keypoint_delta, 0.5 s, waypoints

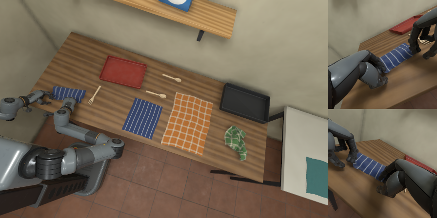R -517 1096 389, -24 96 14, 11 -12 99, 16, tips 17 30 124, 25 63 125, 6 63 124, -13 40 67. L -653 1100 422, 28 96 5, -28 13 -95, 16, tips 17 -31 123, 25 -63 124, 6 -63 124, -13 -41 67. Base. Camera 1146, 11 94 33, 99 -11 0

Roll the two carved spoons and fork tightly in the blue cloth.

R489481531503501482501504491t500500500i500501500m500500500r500500500 L510477525496499491496504482t500500500i500500500m500500500r500500500 B500500500
